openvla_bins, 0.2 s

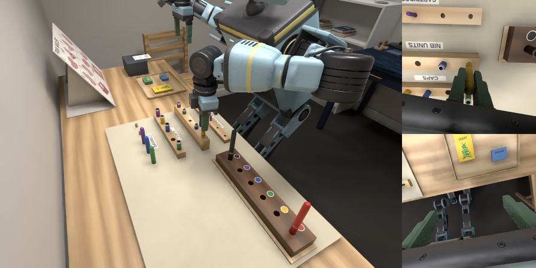R -79 -428 985, -2 78 63, -47 -56 68, 110. L 8 -28 719, -3 78 63, 27 61 -74, 13. Base. Camera 534, 2 -78 -63

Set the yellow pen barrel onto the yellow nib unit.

128 128 128 128 128 128 255 128 128 128 125 196 183 1 128 128 128
